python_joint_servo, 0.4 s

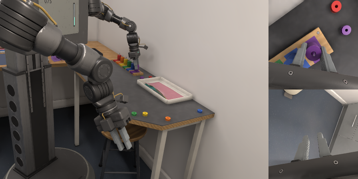R joints 93 24 -123 101 -45 -33 65, 608 -177 90, 52 5 -85, 84 10 53, 21. L joints 104 126 -122 103 -56 -10 79, 151 688 50, 25 7 -97, 25 -97 0, 31. Torso joints 742. Base. Camera 918 -718 563, -44 81 -40, 85 52 10
right.servo_j([1.616, 0.423, -2.145, 1.765, -0.792, -0.574, 1.127])
right.gripper.move(0.021)
left.servo_j([1.810, 2.204, -2.129, 1.798, -0.979, -0.176, 1.372])
left.gripper.move(0.031)
torso.move(0.742)
base.move(0.000, 0.000, 0.000)

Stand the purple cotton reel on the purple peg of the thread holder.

left.servo_j([1.820, 2.202, -2.152, 1.792, -0.963, -0.182, 1.365])
left.gripper.move(0.046)
